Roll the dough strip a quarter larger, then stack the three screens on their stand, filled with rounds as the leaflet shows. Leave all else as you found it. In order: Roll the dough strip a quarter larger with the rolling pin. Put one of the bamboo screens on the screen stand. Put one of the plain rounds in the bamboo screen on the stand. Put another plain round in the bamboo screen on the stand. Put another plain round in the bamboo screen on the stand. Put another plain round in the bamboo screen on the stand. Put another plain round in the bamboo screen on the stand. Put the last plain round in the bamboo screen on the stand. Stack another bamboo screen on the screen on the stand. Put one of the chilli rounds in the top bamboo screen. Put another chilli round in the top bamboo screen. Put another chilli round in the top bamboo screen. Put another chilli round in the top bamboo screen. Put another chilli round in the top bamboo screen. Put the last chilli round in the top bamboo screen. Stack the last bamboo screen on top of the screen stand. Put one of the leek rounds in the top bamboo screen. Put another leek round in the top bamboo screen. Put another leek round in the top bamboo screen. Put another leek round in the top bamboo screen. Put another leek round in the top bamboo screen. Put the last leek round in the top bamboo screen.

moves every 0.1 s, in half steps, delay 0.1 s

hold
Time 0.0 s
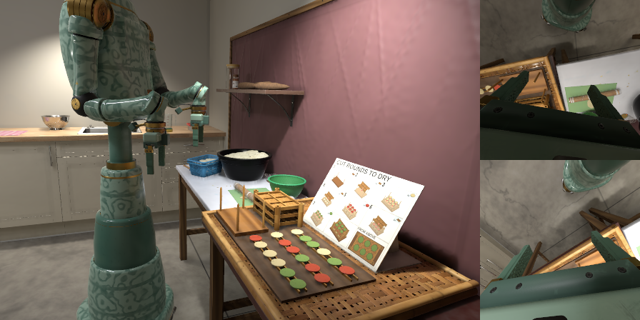C512 R426570518499600500506501600110e359516543 L452559596500600500506500600110e402510648

Le506498506
Le513496513
hold
hold
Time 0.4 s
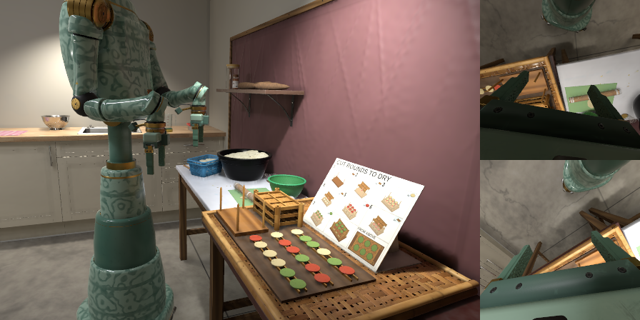C512 R426570518499600500506500600110e359516543 L453559596500600500506500600110e403510649

hold
hold
B501498501
B503492505
B505484510
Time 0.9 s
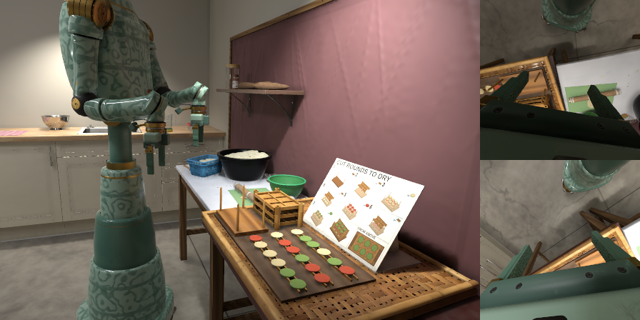C512 R427570518499600499506501600110e359516543 L453559596500600500506500600110e404510649

B508476516
B511469521
B513462525
B516455529
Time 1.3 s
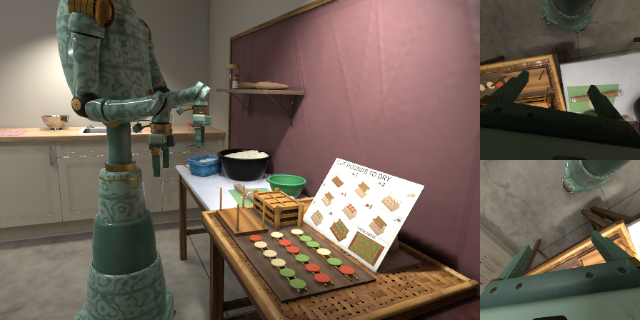C512 R435570509499600499500501600110e367516529 L457559588500600500500500600110e405510638

B518450533
B519446536
B521442538
B522440539
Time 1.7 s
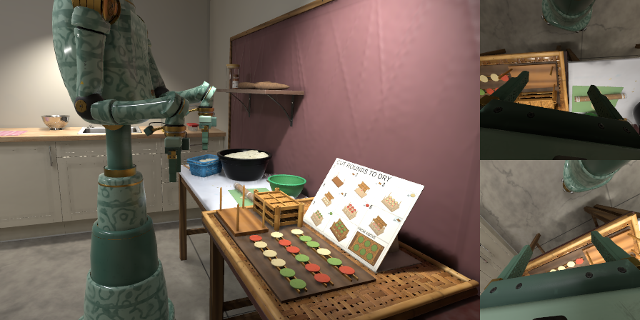C512 R451570494499600499490501600110e381516507 L464559575500600500490500599110e408510620

B522439540
B522439540
R499498502 B522440540
B520443537
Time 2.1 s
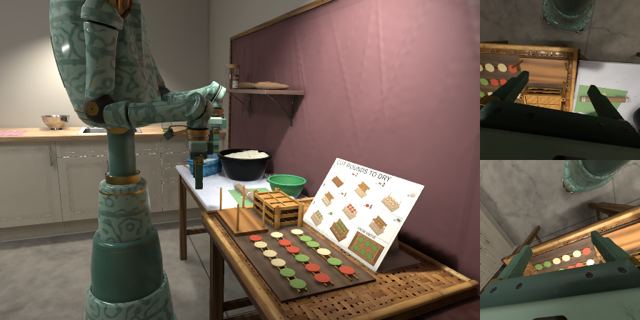C512 R472570478499600499479500598110e400516484 L475559561500600500478500598110e414510599

B519445535
B518450533
B516456529
B513462525
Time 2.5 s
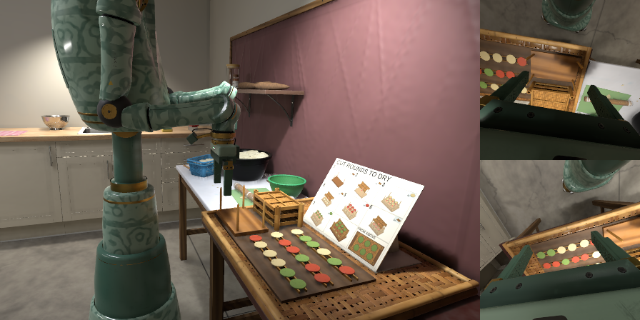C512 R488570468499600500470500596110e414516470 L484559551500600500470500595110e419510585

B511469521
L496498502 B508476516
B505484510
hold
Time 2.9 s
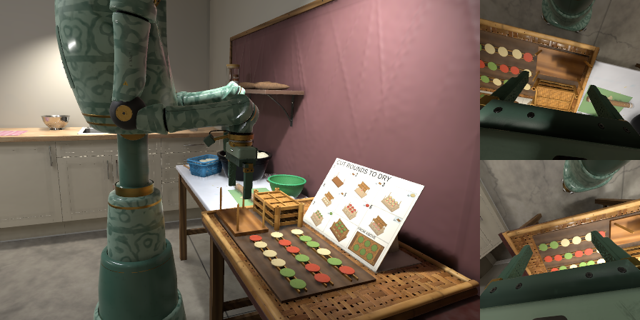C512 R499570463499600499465500594110e426516460 L491559545500600500465500593110e424510575

hold
hold
hold
hold
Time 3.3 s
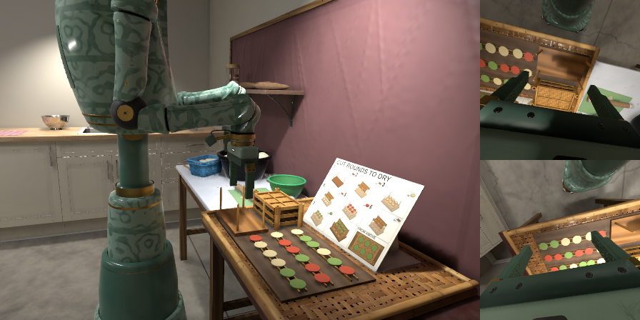C512 R499569463500600499465501594110e427516458 L491559545500600500464500593110e424510574

hold
hold
hold
R511490502491490499500 L500498512501506498500
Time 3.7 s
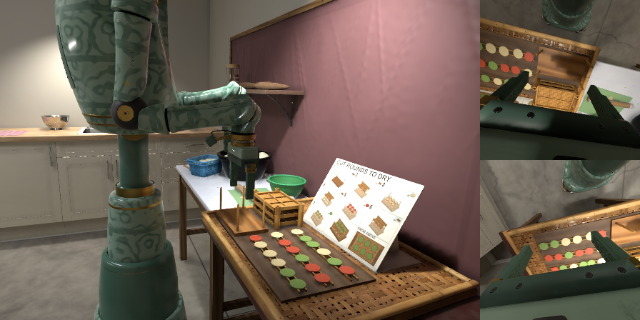C512 R499570463499600499465500594110e427516458 L491559545500600500464500593110e425510574

R525482501481476500500 L502498520502514497500
R543472502468462499500 L504498533504522493500
R554466507457452498500 L505496543507526492500
R561456511446444496500e579496470 L507494551507532492500
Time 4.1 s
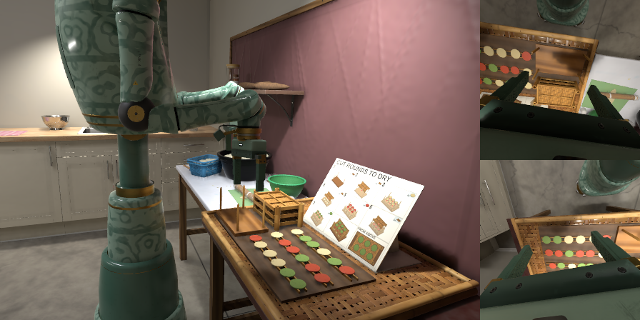C512 R506565463502598482447516583110e433516455 L491559550503600502475499597110e424510577

R564450513439440493500 L505494554509536493500
R566446514436440490500 L505494554510536495500
R563442519433442488500 L505492554510536495500
R558436523429446486500 L504490551510536495500
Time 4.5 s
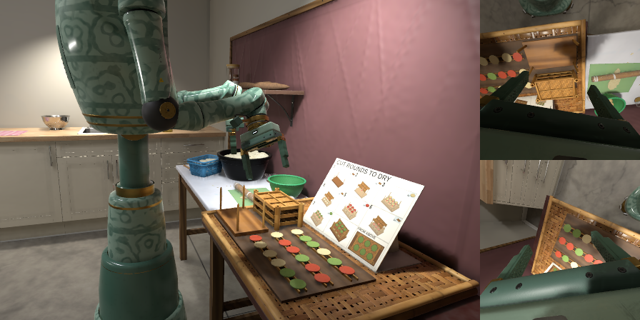C512 R520555466522582446421547540110e449515451 L492558561509599507500493600110e422509587

R551432528429450483500 L502490550512536496500
R546426532427452482500 L502488550512538496500
R539424535426456479500 L502488550512536496500
R533420543425460478500 L503488549512536496500
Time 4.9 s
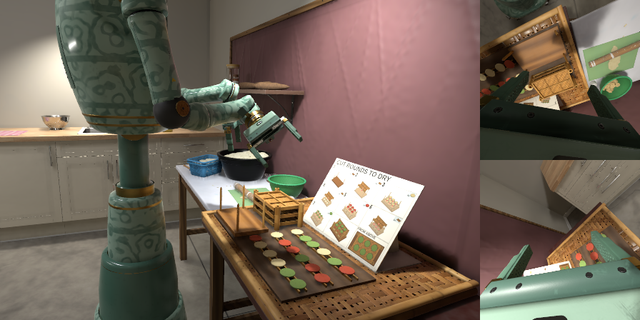C512 R530540473552543426423561481110e454514457 L493556572516598512527484595110e421507597

R524418549421464476500 L502488548514536497500
R518416555420468473500 L502486548515536498500
R511416560420470470500 L502484548515536498500
R503416565422474467500 L500486547515534498500
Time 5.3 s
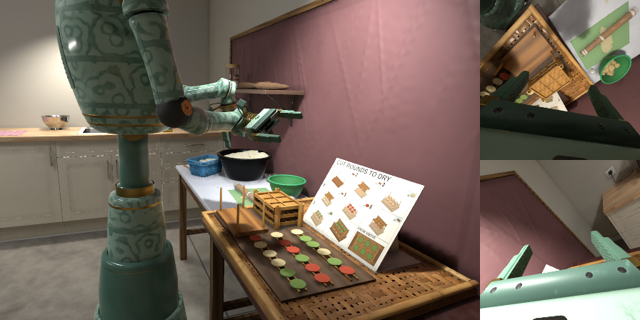C512 R535523484574491433444547432110e455514461 L494553582522596517550474583110e419504607

R497416568422478463500 L501484545515534498500
R490420571423482458500 L501484545514536499500
R485422575422484455500 L503484546516536500500
R479426578424486452500e542486481 L502484548517534499500
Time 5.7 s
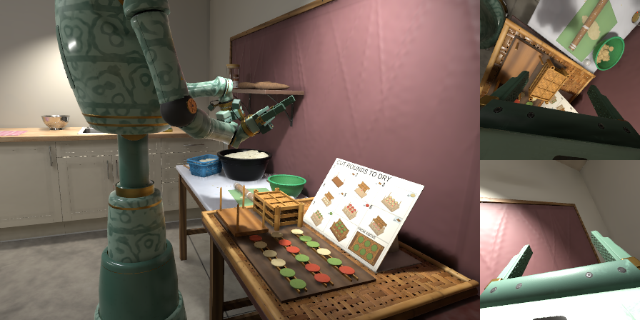C512 R534506499572441465464512407110e458513461 L494550591528594521569465564110e417499615

R474432578427488447500 L499482544517534499500
R469438575431492440500 L499482544516534500500
R465444574435494438500 L500482542518534501500
R463452573440494433500 L500482542519534500500
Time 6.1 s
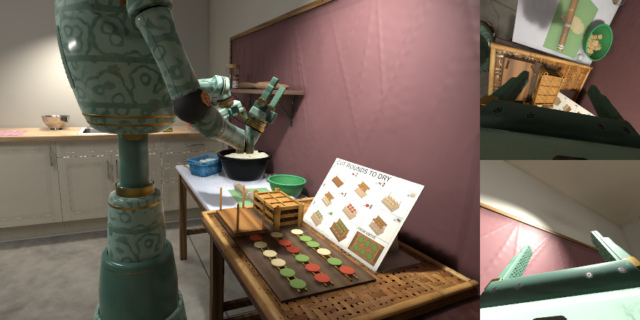C512 R528493516543410509468476409110e467510458 L495546601534591525582459540110e414494623

R459458571444494429500 L500482542519534500500
R458464566449494425500 L500480542519534500500
R456470565453494423500 L500480542519534500500
R458478559457494420500 L498480543519532500500
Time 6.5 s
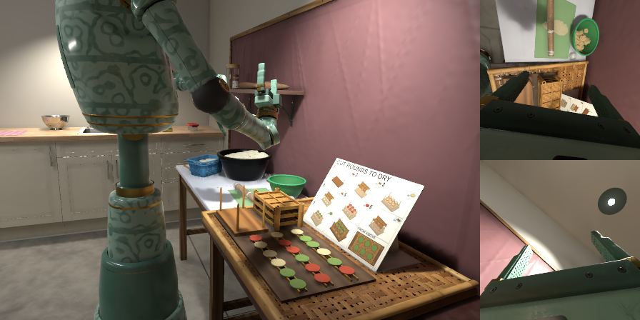C512 R520485531496411546454461420110e479503455 L495543610541587528588455512110e411488630

R458482554461492418500 L499478541521532501500
R459488548466490417500 L499478541521532501500
R462492545470488414500 L499478541521532501500
R466498540474484415500 L497478540522532502500
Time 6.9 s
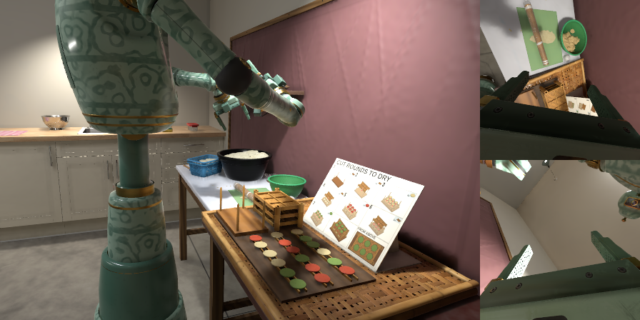C512 R511482542449443564438472426110e493492455 L495538619547583530588455485110e407482636

R471500536475482413500 L498478538522532502500
R474502531480480413500 L498478538522532502500
R479506527482478414500 L498478538522530502500
R484508523484474414500 L498476538522530502500
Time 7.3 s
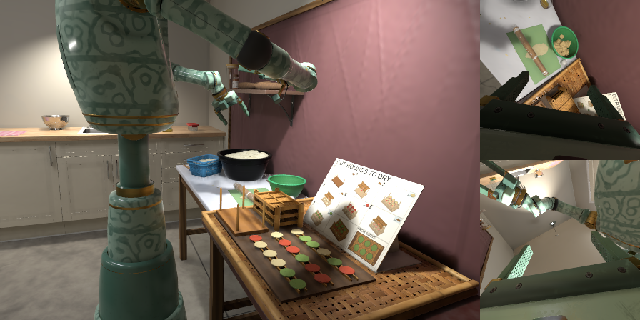C512 R505483550419503559441502419110e507472460 L495533628554578532581462455110e401474642

R488508521484472414500 L496476537522532502500
R494508517485468416500 L496476537523532500500
R502508515486466419500 L497476536523530500500
R509506512486464419500 L496476535525530501500
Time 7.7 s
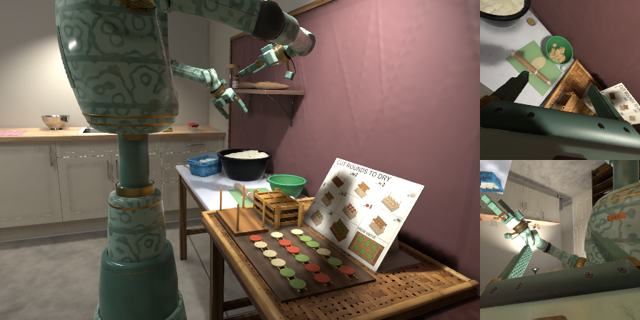C512 R504485554427556538469521407110e513453468 L494529636561573531568473432110e396468645

R514504511487464420500 L496476535525530501500
R520500510487460420500 L496474535525528501500
R524498510485460423500 L497476533525528501500
R527496509483460427500 L496478530522526502500
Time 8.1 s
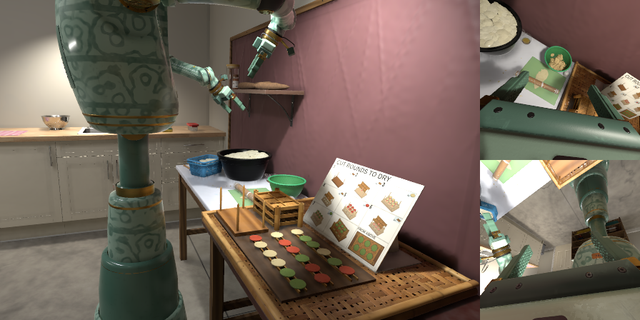C512 R507485557457589517503520402110e513439476 L494524642566568531554485417110e393463647

R524494510484464437500 L495480527521524501500
R519492507489470452500 L497482521516518500500
R514494504491478464500 L497486512512514500500
R509496501495488481500 L499492506507508500500
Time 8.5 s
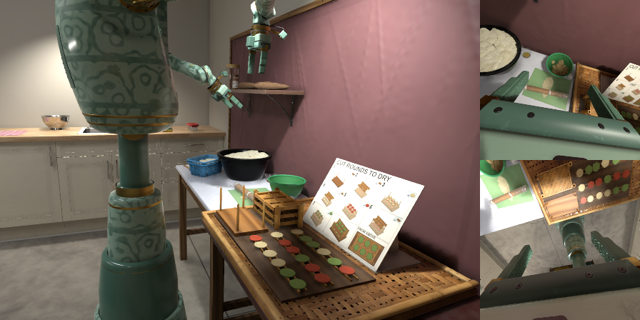C512 R512484559497600501533502406110e509424486 L493520648571565529539499408110e389458648

hold
hold
hold
R498502499 L500500500
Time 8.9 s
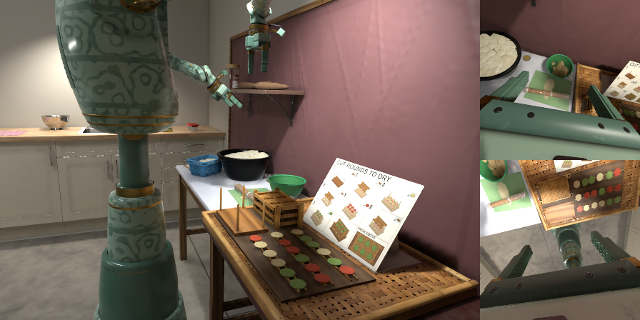C512 R513484559500600500535500406110e508423487 L493520648571564529538500407110e388458648

R498506499e499502502 L498506499e503504502
R498512499e499506502 L498512499e502512501
R498518499e499516502 L500518500e500522500
R498526499e500524500 L500526500e500528500
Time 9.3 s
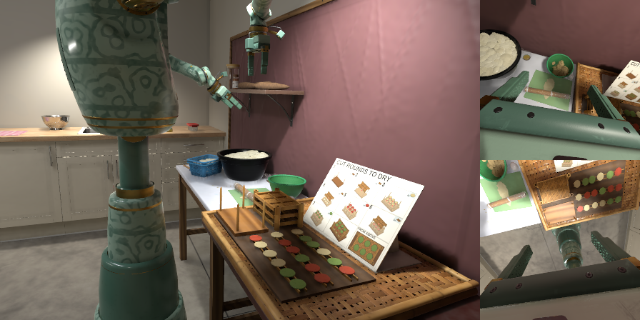C512 R513486559500600500535500406110e508424487 L493523648571564529538500407110e388460649

R498534499e500532500 L501534498e500536500
R500538500e500538500 L500538500e500542500
R500544500e500544500 L498544499e500548500
R500552500e502548501 L498550499e500552500
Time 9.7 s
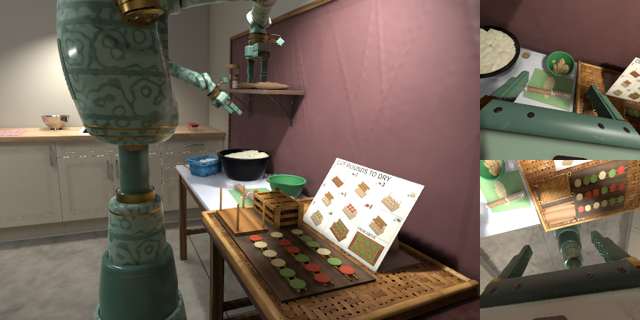C512 R513493559500600500535500406110e508430487 L493530648571564529538500407110e389466648

R500556500e502550501 L500556500e501554498
R498552499e502548501 L500552500e501552498
R499548497e503546499 L498548499e501548498
R499544497e503542499 L499544497e502544501
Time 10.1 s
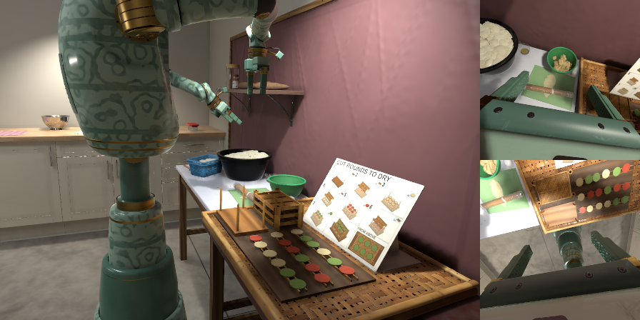C512 R512505559500600500535500406110e508440487 L493541648571564529538500407110e388477648

R500542500e502542501 L499542497e502544501
R500544500e502544501 L500542500e500546500
R500544500e502544501 L500544500e500546500
R500544500e503544499 L500546500e502546501
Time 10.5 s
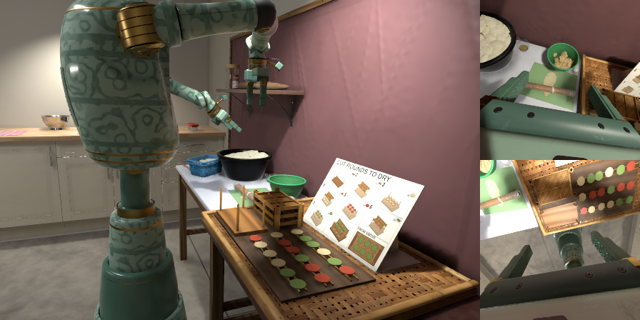C512 R513514559500600500535500406110e509449487 L493550648571564529538500407110e389486648

R498546499e504546500 L498546499e502546501
R499542497e504544500 L498542499e500544500
R499542497e504540500 L498540499e502542501
R500540500e503540502 L500540500e502542501
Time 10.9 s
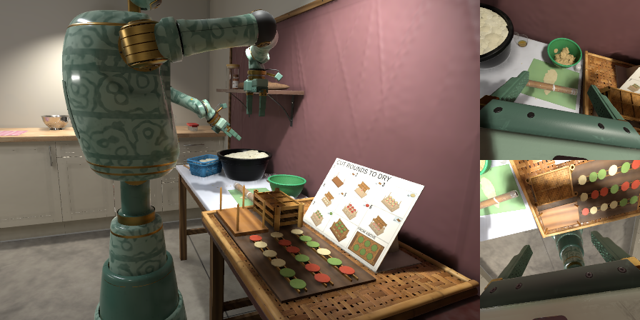C512 R513523559500600500535500406110e510458487 L493560648571564529538500407110e389496648

R500542500e503542502 L500542500e502542501
R500540500e504540500 L500540500e502542501
R498542499e504542500 L498540499e502542501
R498540499e504542500 L498540499e502542501
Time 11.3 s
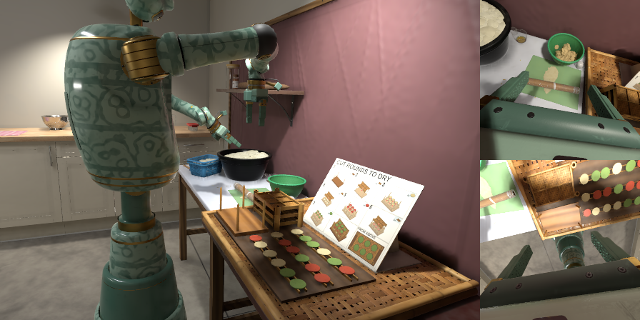C512 R513532559500600500535500406110e510467487 L493568648571564529538500407110e389504649

R501544498e506544501 L498544499e503544502
R501542498e506544501 L500544500e503544502
R500544500e506544501 L500544500e503544502
R498544499e506544501 L501544498499500502500e503544502
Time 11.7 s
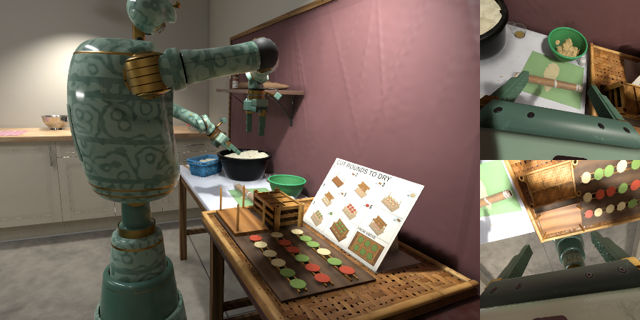C512 R513543559500600500535500406110e512478487 L493579648571564529538500407110e389516649

R498544499e508544502 L501544498e503544502
R498542499e508544502 L498542499e502542501
R500540500e508540502 L498540499e501540503
R500540500e508540502 L500540500e502540504
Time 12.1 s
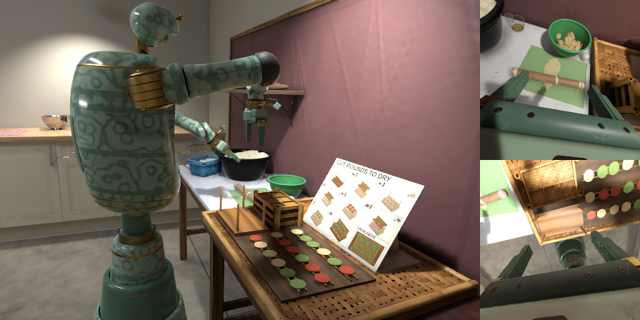C512 R513551559500600500535500406110e513485487 L493587648570565529538500408110e389522650

R499544497e509544501 L500544500e502544504
R501546498e511546502 L500544500e502544504
R500548500499500502500e511548502 L498546499e502544504
R498546499e511548502 L498546499e502544504
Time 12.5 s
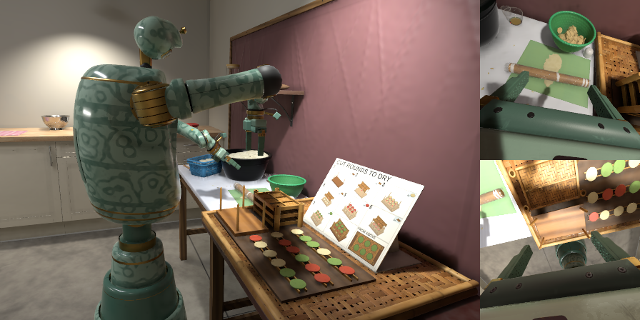C512 R513560559500600500535500406110e515494487 L493596648571565529538499407110e390531650

R498546499e511546502 L500548500e503546502
R500542500e512542500 L500542500e503540502
R500536500e511538502 L501536498e502534504
R498534499e512538500 L500534500e504534505
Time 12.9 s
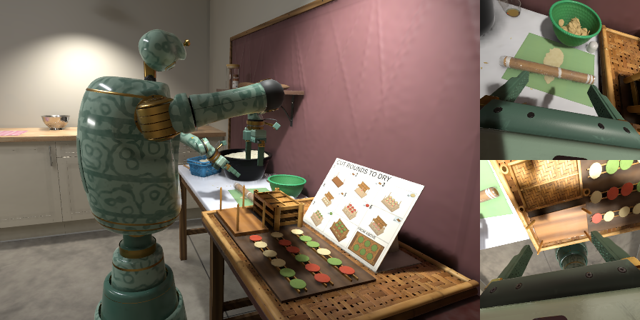C512 R513569559499600500535500406110e518503487 L493605648570565529538499408110e390540651

R498540499e512542500 L498540499e502538504
R498542499e513542501 L500542500e502538504
R500536500e512536500 L500536500e502536504
R500530500e512534500 L498530499e501532505
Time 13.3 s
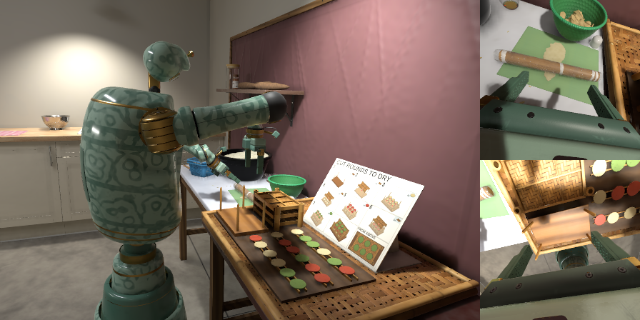C512 R513577559499600500535500406110e520512487 L493614648571565529538499408110e391547652

R498524499e510528499 L498522499e501526505
R499516497501500498500e506516501 L500514500501500498500
Re503506499 L500508500
L498502499
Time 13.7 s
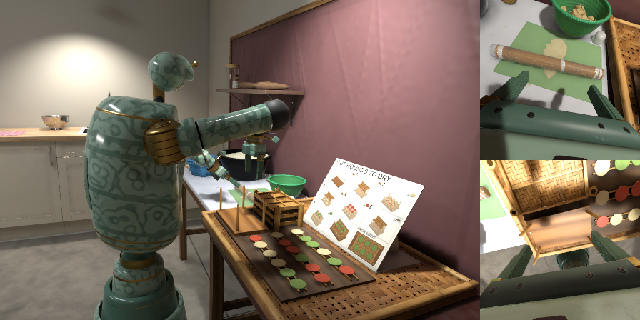C512 R513582559500600500535500406110e522517487 L493618648571564529538500408110e391553653

hold
hold
L519506511505500491500
L538510525510500480500
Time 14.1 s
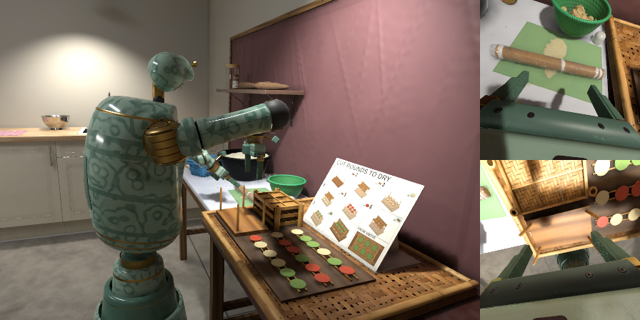C512 R513582559500600500535500406110e522517487 L493618648571564529538500408110e391553653

L561518542514498469500
L577522551516498461500
L582524554519500457500
L573524549518500459500
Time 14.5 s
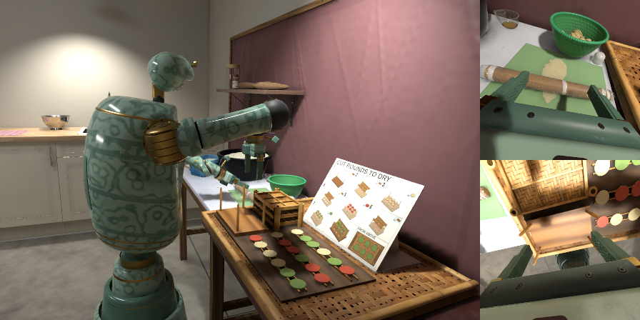C512 R513582559500600500535500406110e522517487 L507622657583543535539500408110e396564650

R498500499 L541532529512500472500
L509538508
L494530499
L494522499
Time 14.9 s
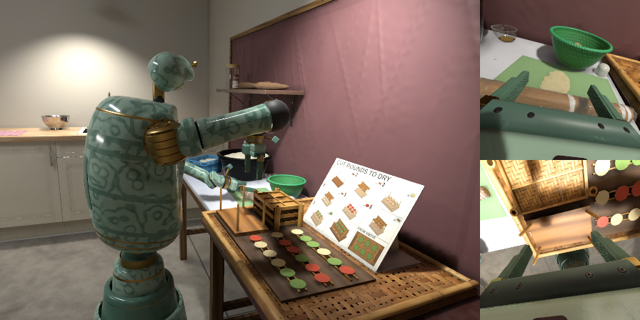C512 R513582559500600500535500406110e522517487 L514629662589527537538500408110e401580643

hold
hold
hold
L498504499
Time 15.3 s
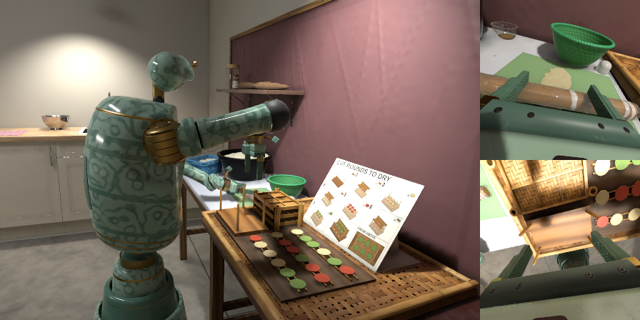C512 R513582559500600500535500406110e522517487 L514630662589526537539500408110e401582641

L498506499
hold
L497504498500500500500
hold
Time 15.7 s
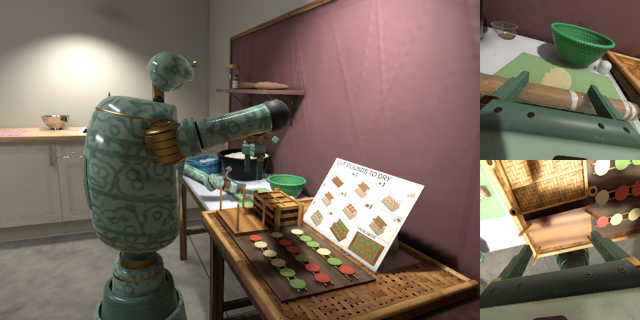C512 R513582559500600500535500406110e522517487 L514631662589526537539500408110e401583641

L498504499
hold
L498508499
L500510500
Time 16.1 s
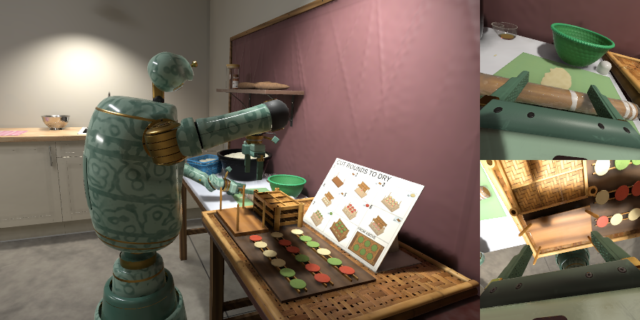C512 R513582559500600500535500406110e522517487 L514631662589525538539500408110e401583641

L508510502
L519512507
L534514513
L545516518
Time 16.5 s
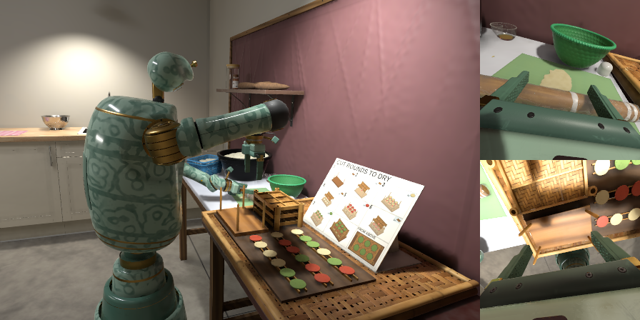C512 R512582559500600500535500406110e522517487 L518631664589525538539500408110e404584640

L552518522
L558518523
L556520524
L550520521
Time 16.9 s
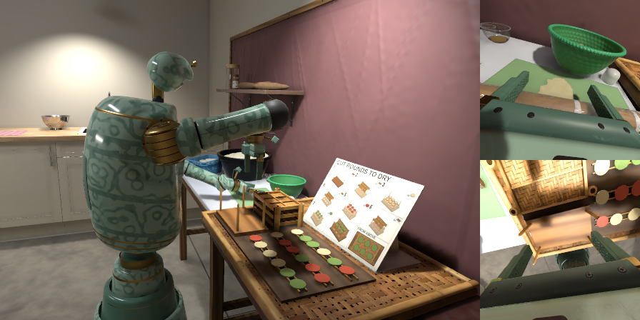C512 R512582558500600500535500406110e522517487 L530632669589525537539500408110e416587637

L539518516
L526516511
R501500503 L503514499
L480510490
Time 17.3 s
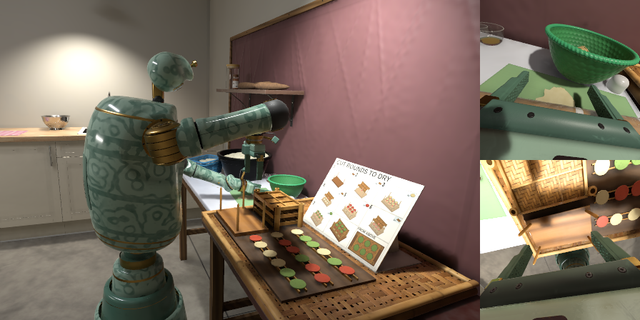C512 R513582558500600500535500406110e522517487 L536633671589526537539500408110e423588634

L462508482
L451506477
L442504472
L436502471
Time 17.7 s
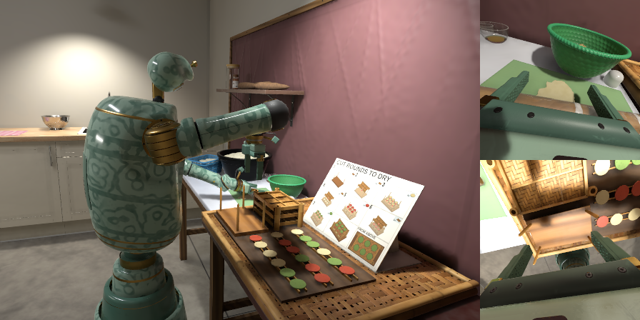C512 R513582559500600500535500406110e522517487 L528632668589526538539500408110e417587637

L438502472
L445502474
L457502479
L469502486
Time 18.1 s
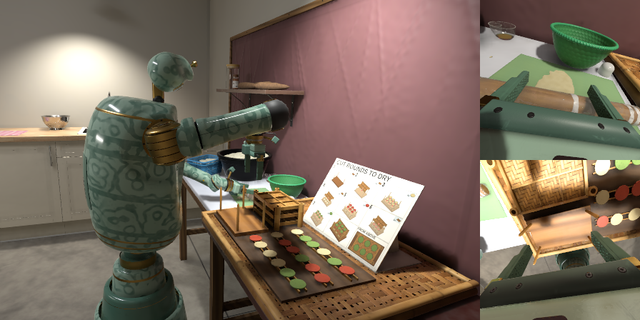C512 R512582559500600500535500406110e522517487 L517631663589526538539500408110e404584640

L484490492
L495476497
L489458496497500510500
L472450488493500519500
